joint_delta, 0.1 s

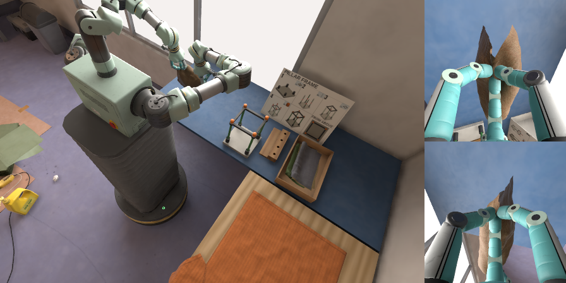R joints 96 27 -101 110 -133 94 87, 516 -93 990, 28 -1 -96, -83 50 -25, 1, tips 0 -7 145, 9 6 144, -7 4 144. L joints 112 20 -123 110 102 -69 -40, 513 82 991, 28 0 -96, 83 50 24, 6, tips 0 7 145, 10 -7 144, -11 -7 144. Torso joints 414. Base. Camera -292 -641 1875, 47 26 -85, 57 -82 7

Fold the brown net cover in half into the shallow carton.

R537508506539489515523499t500504498i496497498m503498499 L541510507538489490530494t500497499i498502499m502503498 B500500500
